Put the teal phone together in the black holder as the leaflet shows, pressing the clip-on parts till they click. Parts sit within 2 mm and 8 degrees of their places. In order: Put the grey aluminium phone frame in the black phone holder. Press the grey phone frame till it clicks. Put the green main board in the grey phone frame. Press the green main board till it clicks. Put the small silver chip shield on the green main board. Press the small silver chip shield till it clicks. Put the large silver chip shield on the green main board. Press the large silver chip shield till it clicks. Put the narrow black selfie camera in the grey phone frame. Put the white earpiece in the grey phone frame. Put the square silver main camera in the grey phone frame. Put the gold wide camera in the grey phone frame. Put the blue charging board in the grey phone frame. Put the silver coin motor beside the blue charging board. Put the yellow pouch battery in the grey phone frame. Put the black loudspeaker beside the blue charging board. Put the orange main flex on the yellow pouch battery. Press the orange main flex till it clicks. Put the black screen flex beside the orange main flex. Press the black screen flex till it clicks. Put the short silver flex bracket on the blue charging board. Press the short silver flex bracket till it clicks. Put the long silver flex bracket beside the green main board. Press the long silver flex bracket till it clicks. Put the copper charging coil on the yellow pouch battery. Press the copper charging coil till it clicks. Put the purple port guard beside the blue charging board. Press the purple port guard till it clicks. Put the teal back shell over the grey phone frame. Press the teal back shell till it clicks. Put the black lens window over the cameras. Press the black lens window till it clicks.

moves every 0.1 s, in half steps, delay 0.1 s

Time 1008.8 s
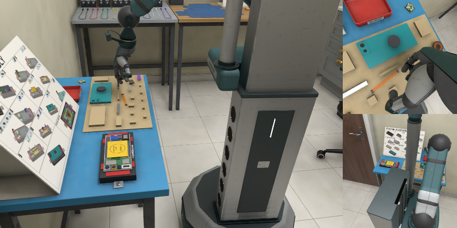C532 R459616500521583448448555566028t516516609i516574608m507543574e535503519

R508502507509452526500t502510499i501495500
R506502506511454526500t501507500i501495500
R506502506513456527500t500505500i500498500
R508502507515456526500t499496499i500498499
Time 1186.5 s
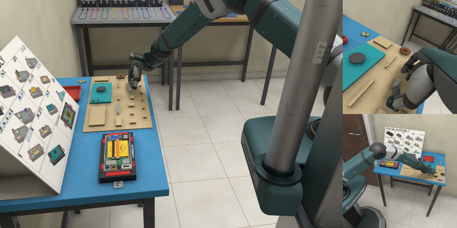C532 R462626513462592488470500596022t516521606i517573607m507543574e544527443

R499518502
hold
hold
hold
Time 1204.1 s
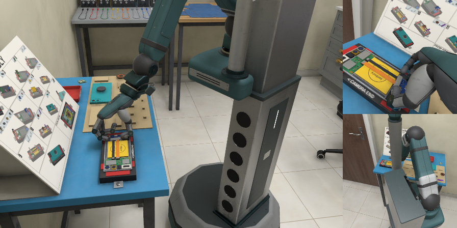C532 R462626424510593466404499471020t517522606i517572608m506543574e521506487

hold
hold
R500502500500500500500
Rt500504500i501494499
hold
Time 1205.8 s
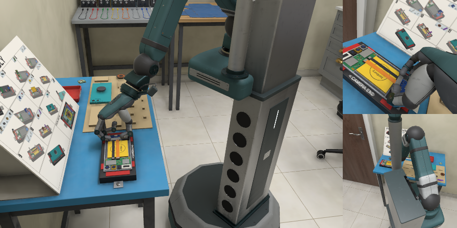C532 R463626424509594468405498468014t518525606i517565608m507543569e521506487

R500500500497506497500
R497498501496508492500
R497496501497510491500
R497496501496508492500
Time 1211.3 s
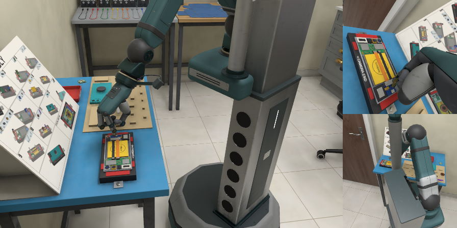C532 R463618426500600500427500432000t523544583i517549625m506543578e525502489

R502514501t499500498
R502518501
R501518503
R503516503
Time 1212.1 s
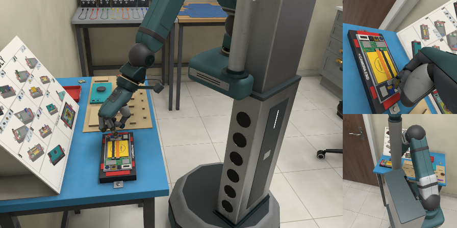C532 R463621426499600499427499432000t521544581i518546624m506543574e524503488

R505524506
R505516506i499504501
R503508503i499504501
R499498502i499504501
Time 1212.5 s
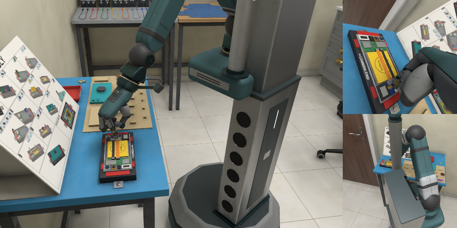C532 R463621426500600499427499432000t521544580i517547624m506543574e524503488

R497488501i499505502
R498478499
R500474500i500501500
R500482500i500498499
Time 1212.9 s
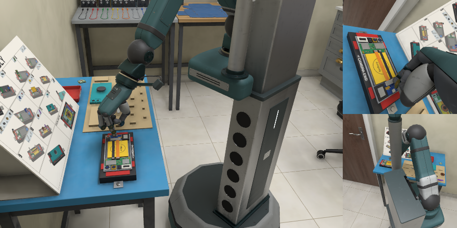C532 R463618426500600500427500432000t521544580i517551625m506543574e525502489

hold
Ri500497499
hold
Ri500500501
Rt500500508i499510503
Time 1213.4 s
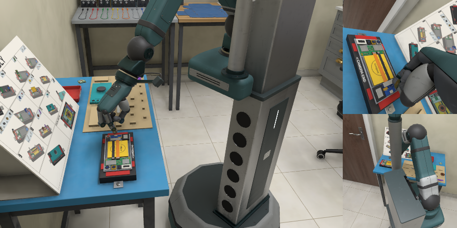C532 R463617426500600500427500432000t521544580i517547624m506543574e526501490

Rt498491529i497528505
Rt495467542i497545502
Rt495449533i499548497
Rt497455515i501533495
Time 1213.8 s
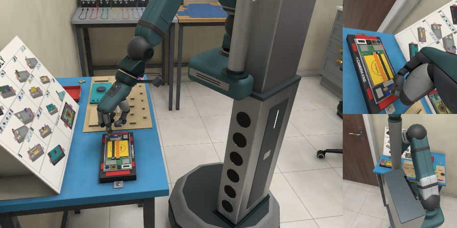C532 R463617426500600500427500432007t519536609i515573629m506543574e526501490

Rt499472500
hold
hold
R513500500494506498500t499508501i499494501
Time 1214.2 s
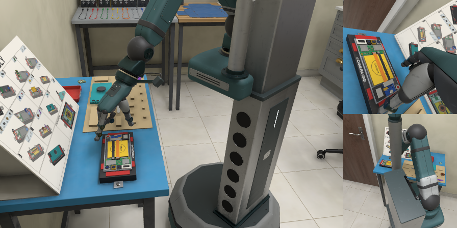C532 R463617426500600500427500432069t516490624i516605624m506543574e526501490

R528502498487514494500t499515500i499488501
R543502497481524488500t500514499i500487501
R554502494474530483500t500510494i500492498
R563504494468534482500t500510488i500491489
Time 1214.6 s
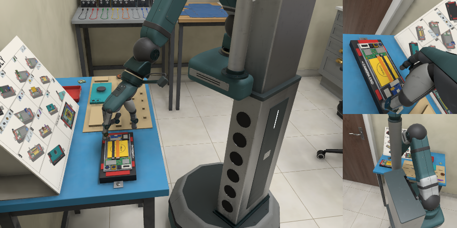C532 R468617425504600492421498439050t515502624i515592626m506543574e528499490

R567506494467534479500t501511484i501488482
R558506495472528481500t501511488i501490485
R545504495479520485500t501512493i501491492
R526502496488512492500t501509498i501490498
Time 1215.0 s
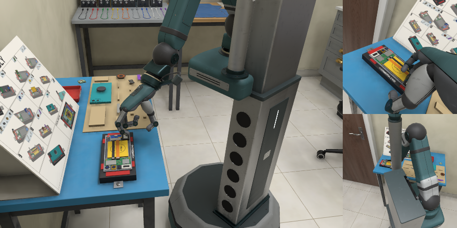C532 R481618423513594468408499460030t516516609i516578610m506543574e532497491

Rt501511499i501488499
Ri501495500
Ri500495500
Rt500503500i500496500
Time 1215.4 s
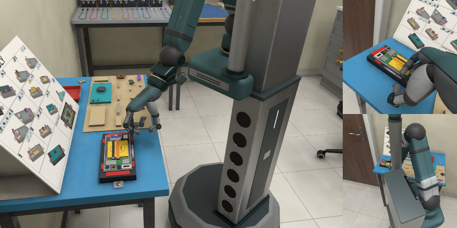C532 R484618422514591462406500465011t517528606i517566608m506543574e533497490

R500500500500500500500t500496499i501495498m500500499 B500500499
Rt501500500i500498500m500500501 B498500494
Rt500500499i500498499m500501500 B495500484
Rt500507498i501493498m500500498 B490500473
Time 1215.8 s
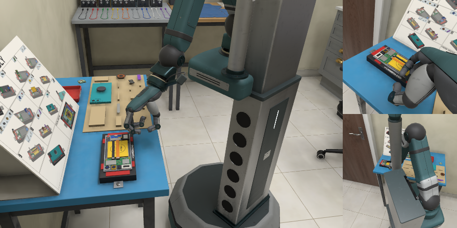C532 R484618423514591462406500466009t518529606i518562607m506543574e533497490

R499498502t499500500i500498500m500501500 B486500463
Rt501505499i501496499m500500499 B483501455
Rt500499502i499504502m500500502 B480501447
Rt500499501 B477501440
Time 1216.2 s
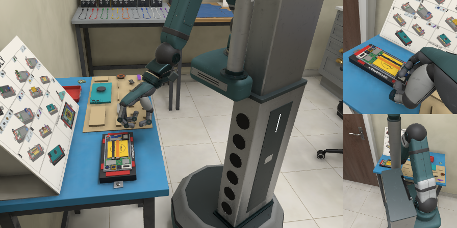C532 R477618430509591461403500477004t518532605i518559607m506544573e534497491

R500500500 B475501434
B473501430
B473501427
B473501425
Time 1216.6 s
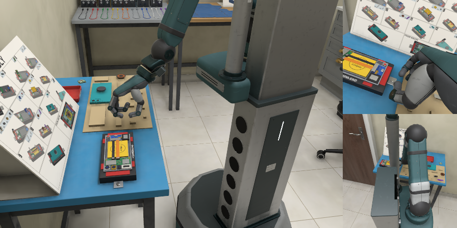C532 R468618444501591459400500498006t518532606i518562608m506543574e536497492

R499500502 B473501426
B474501427
B476501431
B478501437
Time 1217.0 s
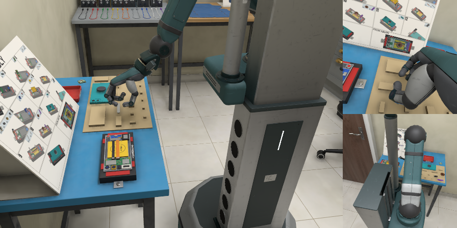C532 R461618460492591460402500520006t518532606i518562608m506543574e539497492

B480501445
R501500498 B484501453
B488500463
B492500473
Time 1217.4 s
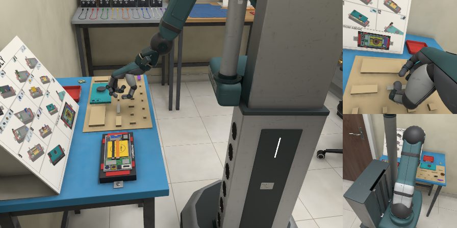C532 R459618473485591462407500536006t518532606i518562608m506543574e540497492

B495500484
R501500498 B501500495
B511500508
B523500520
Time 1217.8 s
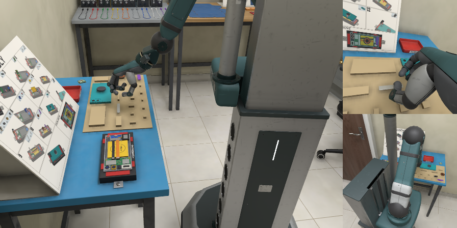C532 R458618477484591463408500540006t518532606i518562608m506543574e541497491

B534501530
B544501539
R500500500 B552502548
R500500500 B559503557
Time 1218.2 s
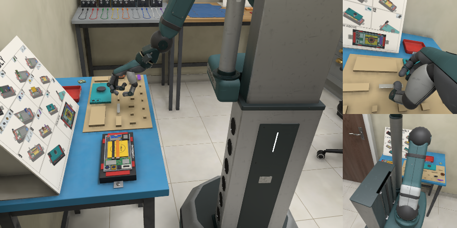C532 R459618478487591462405500532006t518532606i518562608m506543574e540497500

R501500498 B564503563
B567504566
B567504568
B565504566
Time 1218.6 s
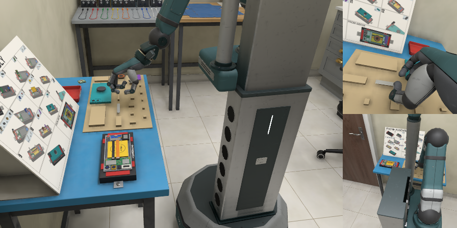C532 R460618480494591460401500514006t518532606i518562608m506543574e535497517

B561503561
B555503555
B548502549
B538502539
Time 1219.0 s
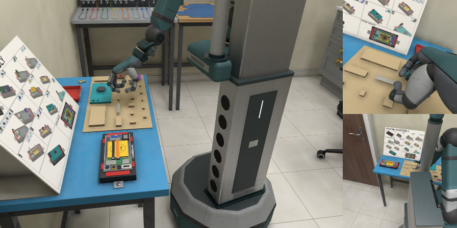C532 R460618483502591459400500495006t518532606i518562608m506543574e527497533

B527501528
R501498498 B516501515
R499498502
R499500502
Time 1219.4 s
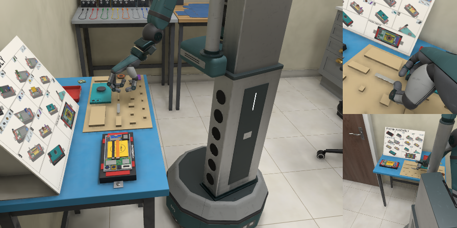C532 R460618484506591460401500486006t518532606i518562608m506543574e523497540

hold
hold
hold
hold
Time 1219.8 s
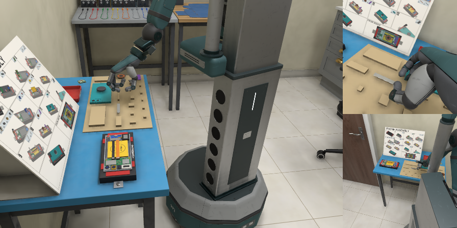C532 R460618484505591460401500487006t518532606i518562608m506543574e522497540

hold
hold
hold
R495516484500498500500
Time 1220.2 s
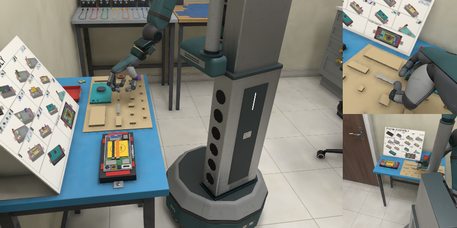C532 R460618484505591460401500486006t518532606i518562608m506543574e522497540

R487532467500496500500
R484546457500496500500
R485548460500496500500
R491538474
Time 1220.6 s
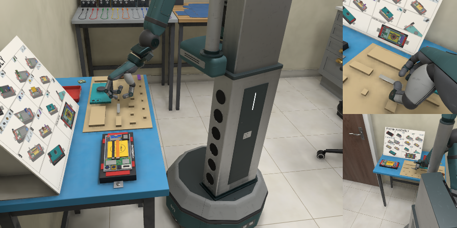C532 R458624478507591460401500484006t518532606i518562608m506543574e518502535

R497524491
R500512500
hold
hold
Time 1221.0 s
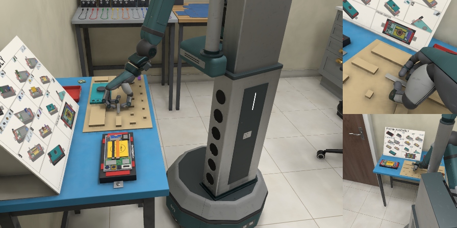C532 R456630475507591460401500483006t518532606i518562608m506543574e514507531

Rt500505500i501495500
hold
Ri501495500
Ri500495500
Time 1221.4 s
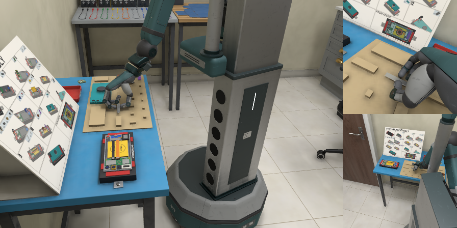C532 R456630475507591460401500483001t518535606i519559608m506543574e514507531

Rt500501500i500495500
Rt500497500i500499499
Rt500499499i500498498m500500498
Rm500500497
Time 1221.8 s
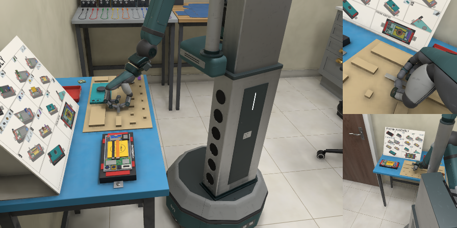C532 R456630475507591460401500483000t517535607i518556609m506543574e514507531

Rt500502499i500497499m500500497
Rm500500497
Rm500500497
hold
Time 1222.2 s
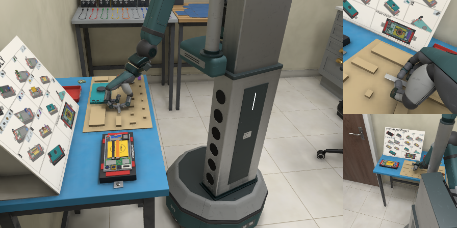C532 R456630475507591460401500483000t517535606i519555608m506544571e514507531

hold
R500498500m500500499
R500496500
R500494500
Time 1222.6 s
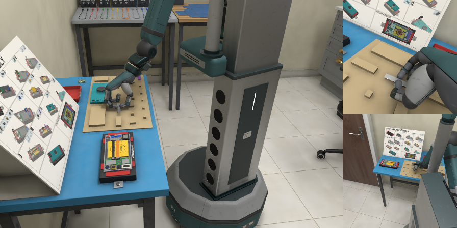C532 R456630475507591460401500483000t517535606i519555608m506544569e514507531

R499490502
R498476506500502500500
R493462515500504500500
R478468545500510500500
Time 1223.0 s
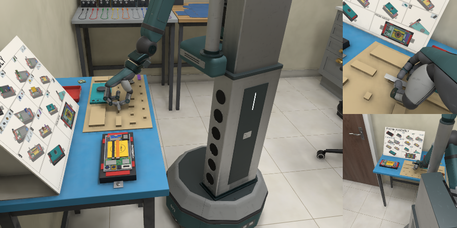C532 R456626476507591460401500484000t517535606i519555608m506544568e516505532

R461484580500518500500
R449496604500524500500
R444498612500526500500
R449498618500526500500
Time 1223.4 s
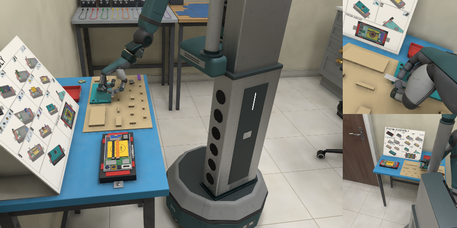C532 R448623493501591459400500497000t517535606i519554608m506544568e515501540

R452498621500526500500
R461498626502526501500
R468498630502528501500
R472498632500528500500
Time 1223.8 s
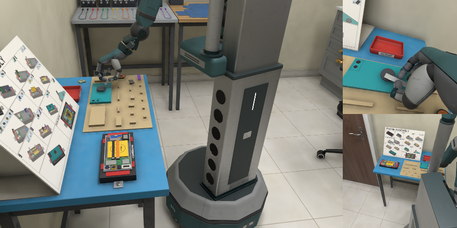C532 R439623518493591460401500517000t517535606i519554608m506544568e512500550

R476498633500528500500
R484498633502528501500
R496498635502528501500
R502496635502528501500
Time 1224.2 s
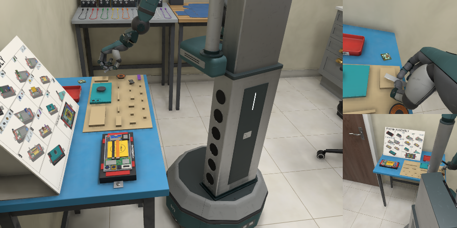C532 R435622544485591462407500537000t517535606i519554608m506544568e512498561

R504498629500528500500
R504498608500524500500
R506500583502518501500
R504500549502510501500
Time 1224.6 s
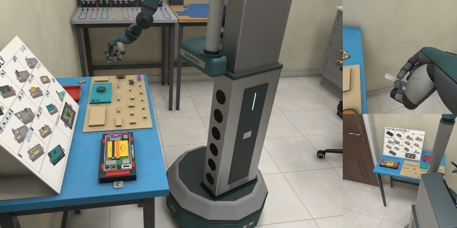C532 R436622568478591465415500553000t517535606i519554608m506544568e513497571

R502500521
hold
hold
hold
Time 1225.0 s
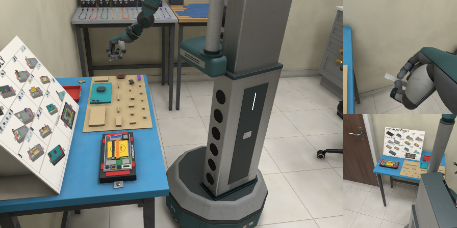C532 R436622572477591466417500555000t517535606i519554608m506544568e513497573

hold
B498500499
B493500496
B486500492
B479500490
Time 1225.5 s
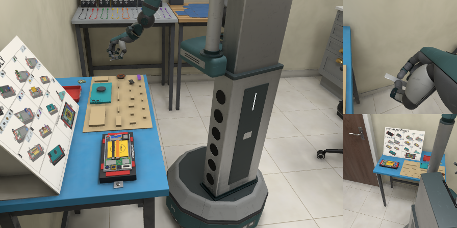C532 R437622573477591466417500556000t517535606i519554608m506544568e514497573

B471500489
B464500486
B457500482
B451500477
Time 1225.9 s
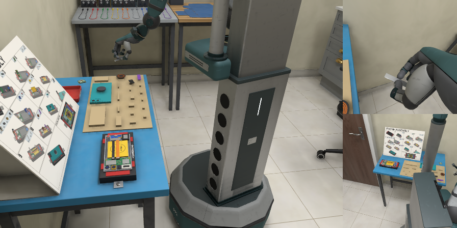C532 R443622570475591468421500561000t517535606i519554608m506544568e521497566

R501498503 B445500473
B441501468
B437501464
B433501462
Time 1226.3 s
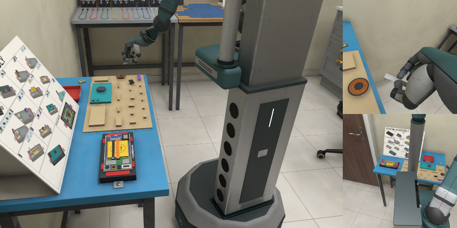C532 R456621561472591470427500568000t517535606i519554608m506544568e532497550

B430501460
B428502456
B427502454
B427502454
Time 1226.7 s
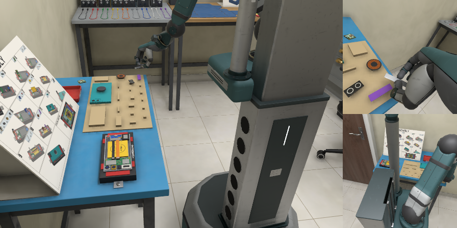C532 R470621548469591474435500576000t517535606i519554608m506544568e545497528

B427502455
B428502455
B429502456
B433502457
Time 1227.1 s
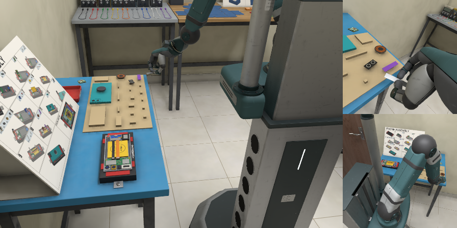C532 R484622534466591478446500584000t517535606i519554608m506544568e556497503

B437502459
B441502463
B446502467
B451501470
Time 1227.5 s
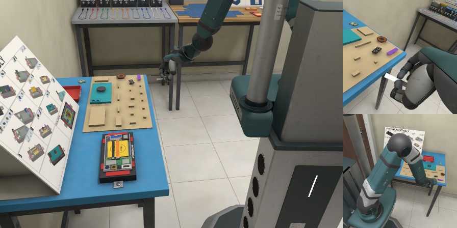C532 R495622520463591482456500590000t517535606i519554608m506544568e562497481

B457501474
B464501477
B471501482
R498502499 B479500488
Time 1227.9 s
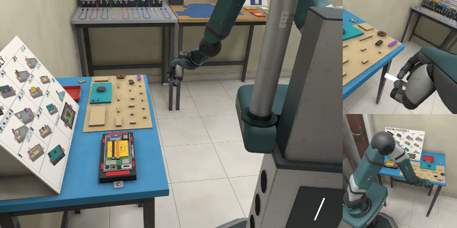C532 R502621509462591486464499593000t517535606i519554608m506544568e566497466

R498502499 B486500492
B493500495
B496500498
B493500499
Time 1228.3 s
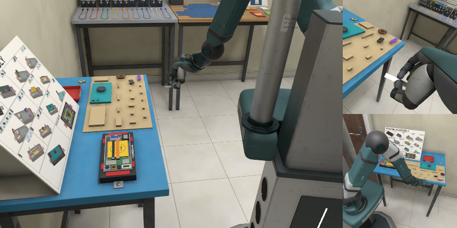C532 R503622505461591486466500594000t517535606i519554608m506544568e566497460

B486500499
B479500499
R501498498 B472500500
B466500500
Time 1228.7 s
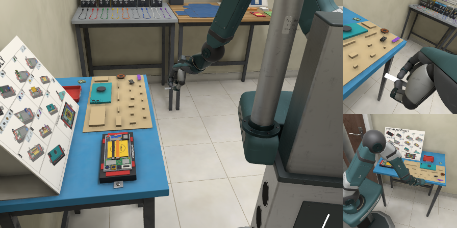C532 R503622500461591486466500594000t517535606i519554608m506544568e565497455

B460500500
B454500500
B448500500
B444500499
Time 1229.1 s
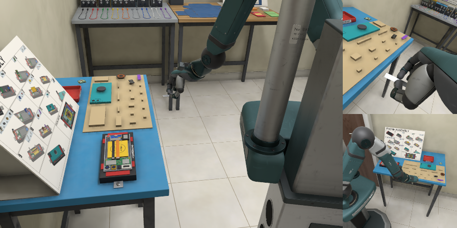C532 R501622484461591486466500594000t517535606i519554608m506544568e564497438

B440500499
B436500499
B433500498
B430500498
